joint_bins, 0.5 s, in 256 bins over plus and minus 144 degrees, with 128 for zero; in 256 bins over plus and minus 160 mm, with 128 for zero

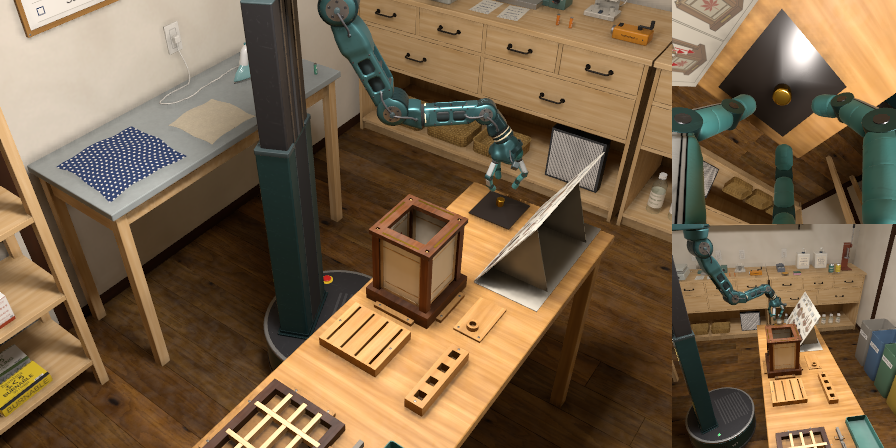R joints -9 18 76 -14 -57 -158, 550 51 118, 0 0 -100, -99 16 0, 58, tips 0 -38 153, 32 19 152, -32 18 153. Torso joints 841. Base. Camera 569 -1746 1407, -23 74 -63, 97 25 -5

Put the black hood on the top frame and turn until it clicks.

128 129 118 126 136 131 80 128 134 128 122 125 128 133 125 127 128 128 128 128
